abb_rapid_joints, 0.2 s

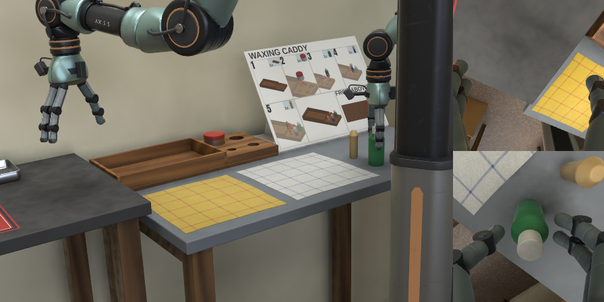R joints -54 26 112 18 -56 79, 99 -339 66, 0 0 -100, 39 -92 0, 55, tips 0 -36 145, 12 36 146, -12 36 146. L joints 24 0 77 0 -101 90, 544 237 206, 0 0 -100, 0 -100 0, 126, tips 0 75 145, 12 -74 147, -12 -74 147. Torso joints 941. Base. Camera -374 1144 510, 50 -82 -29, -86 -51 -5
T_ROB_R: MoveAbsJ [-54.4,26.2,112.5,17.8,-56.4,79.0], vmax, fine, tool0;
T_ROB_R: g_MoveTo 54.6;
T_ROB_R: Set_thumb [0.0,-35.7,145.2];
T_ROB_R: Set_index [11.5,36.2,146.4];
T_ROB_R: Set_middle [-11.5,35.8,146.5];
T_ROB_L: MoveAbsJ [24.1,0.0,76.9,-0.1,-101.0,90.0], vmax, fine, tool0;
T_ROB_L: g_MoveTo 126.1;
T_ROB_L: Set_thumb [0.0,75.2,145.4];
T_ROB_L: Set_index [11.5,-74.1,146.5];
T_ROB_L: Set_middle [-11.5,-74.1,146.5];
Set_torso [941.0];
Set_base [0.0,0.0,0.0];

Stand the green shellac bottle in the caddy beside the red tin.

T_ROB_R: MoveAbsJ [-53.9,25.5,111.4,17.6,-56.0,78.2], vmax, fine, tool0;
T_ROB_R: g_MoveTo 54.0;
T_ROB_R: Set_thumb [0.0,-36.7,145.2];
T_ROB_R: Set_index [11.5,34.8,146.5];
T_ROB_R: Set_middle [-11.5,36.8,146.5];
Set_base [0.1,0.0,0.0];
